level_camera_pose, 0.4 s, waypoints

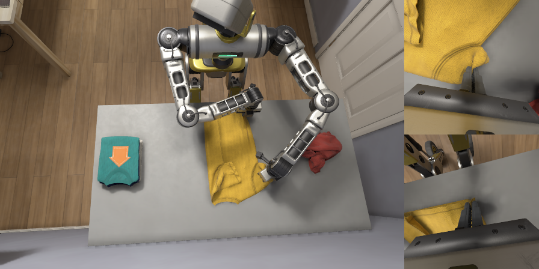R 255 1081 402, 3 100 0, 100 -3 5, 4. L 337 1074 107, 1 100 -1, 84 0 54, 3. Base. Camera 1902, 4 96 26, 100 -4 0
R564770350503600500600497505004 L584768277501600499584500554003 B500500500

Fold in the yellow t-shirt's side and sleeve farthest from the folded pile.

R561766350510599500599490504001 L578760276504600495590499544002
